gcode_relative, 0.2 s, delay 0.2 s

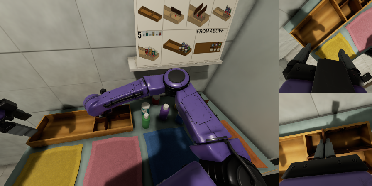R 549 -8 867, 48 -13 -87, -26 -97 0, 9. L 492 275 1013, 11 -24 -97, -90 -43 0, 94. Base. Head -25 42. Camera 126 -35 1356, 67 -31 -67, -42 -91 0

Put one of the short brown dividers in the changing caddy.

T1 G91 G1 X-0.1 Y-0.3 Z-6.2 A0.0 B0.0 C0.0 S4.3
